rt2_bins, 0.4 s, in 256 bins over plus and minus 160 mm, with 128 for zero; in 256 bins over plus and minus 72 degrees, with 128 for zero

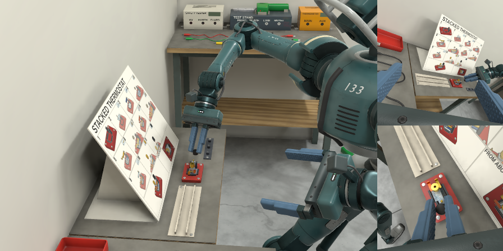R 443 -193 68, 39 51 -77, 80 -60 0, 15. L 414 292 269, 60 -77 -23, -67 -64 37, 110. Base. Camera 757 943 754, -22 -86 -46, -96 26 -2

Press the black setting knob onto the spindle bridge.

0 135 136 125 128 128 128 233 128 128 128 128 128 128 0 128 128 128
